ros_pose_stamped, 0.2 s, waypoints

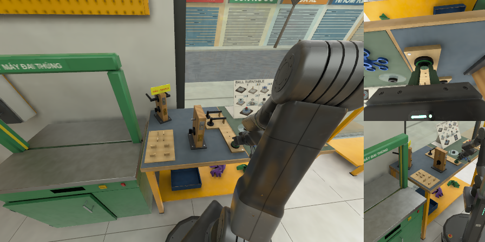R 473 208 33, 34 46 -82, -80 60 0, 21. Base. Head 47 38. Camera -110 64 589, 54 58 -61, 73 -68 0
pose: {position: {x: 0.4728, y: 0.2082, z: 0.0331}, orientation: {x: -0.429, y: 0.852, z: 0.134, w: 0.268}}
gripper: {position: 0.0214}
base: {forward: 0.0000, left: 0.0000, turn_left: 0.000}
head: {pan: 0.822, tilt: 0.659}

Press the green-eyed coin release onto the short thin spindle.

pose: {position: {x: 0.4726, y: 0.2079, z: 0.0336}, orientation: {x: -0.429, y: 0.852, z: 0.135, w: 0.269}}
gripper: {position: 0.0011}
